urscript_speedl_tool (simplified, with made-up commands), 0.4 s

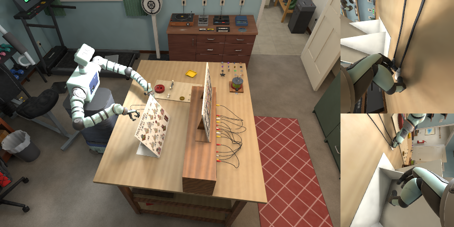R -352 1285 1060, 48 77 -42, 67 -1 75, 10, tips 14 23 91, 15 56 92, 5 37 62. L -206 1412 1323, 57 82 -2, 3 0 100, 10, tips 14 -24 90, 15 -55 91, 5 -37 63. Base. Camera 1413, -5 76 65, 100 6 0

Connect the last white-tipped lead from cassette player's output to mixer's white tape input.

right: speedl(in_tool([0.000, 0.000, 0.000, 0.00, 0.00, 0.00]), a=5)
right: rq_move(223)
right: set_thumb([0.000, 0.000, 0.000])
right: set_index([0.000, 0.000, 0.000])
right: set_middle([0.000, 0.000, 0.000])
left: speedl(in_tool([0.002, 0.000, 0.001, 0.00, 0.00, 0.00]), a=5)
left: rq_move(243)
left: set_thumb([-0.001, -0.013, 0.001])
left: set_index([0.000, 0.014, 0.001])
left: set_middle([0.000, 0.000, 0.000])
set_base([0.000, 0.000, 0.000])
